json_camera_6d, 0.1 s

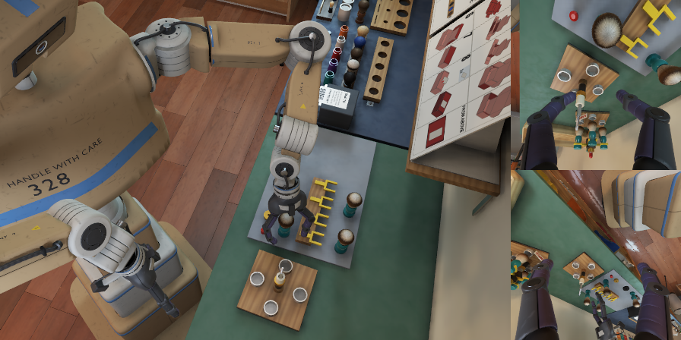R -196 226 894, 17 45 88, -46 -75 48, 126, tips 0 -74 146, 0 74 147. L 84 166 1086, 8 79 61, 97 -21 15, 61, tips 0 40 146, 0 -38 146. Base. Camera 1151, 2 -54 -84
{"right": {"position": [-0.196, 0.226, 0.894], "rotation": [-0.873, 0.481, -0.076, -0.456, -0.752, 0.476], "gripper": 0.126, "thumb": [0.000, -0.074, 0.146], "index": [0.000, 0.074, 0.147]}, "left": {"position": [0.084, 0.166, 1.086], "rotation": [-0.245, -0.576, 0.780, 0.967, -0.208, 0.149], "gripper": 0.061, "thumb": [0.000, 0.040, 0.146], "index": [0.000, -0.038, 0.146]}, "base": [0.000, 0.000, 0.000]}

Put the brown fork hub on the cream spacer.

{"right": {"position": [-0.196, 0.227, 0.893], "rotation": [-0.873, 0.481, -0.076, -0.456, -0.752, 0.476], "gripper": 0.126, "thumb": [0.000, -0.074, 0.146], "index": [0.000, 0.074, 0.147]}, "left": {"position": [0.095, 0.125, 1.115], "rotation": [-0.172, -0.603, 0.779, 0.984, -0.146, 0.104], "gripper": 0.062, "thumb": [0.000, 0.040, 0.146], "index": [0.000, -0.039, 0.146]}, "base": [0.000, 0.000, 0.000]}
